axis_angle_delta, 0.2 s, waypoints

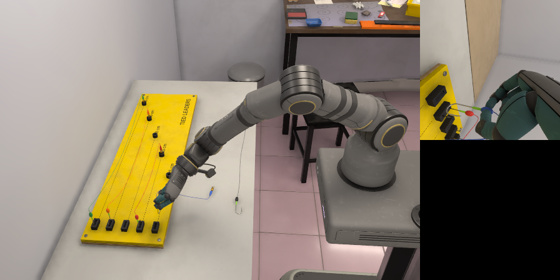R 615 110 115, 74 2 -67, 6 99 10, 0, tips 15 30 90, 16 46 92, 6 37 54. Base. Camera 364 853 935, 10 -77 -63, -99 -10 -4

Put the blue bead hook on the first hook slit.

position: 1.6 2.3 -1.3; rotation: -0.76 -0.32 0.57 5.1; thumb: 0.1 0.9 -0.4; index: 0.2 -0.7 -0.4; middle: 0.0 0.0 0.0
base: 0.0 0.0 0.0
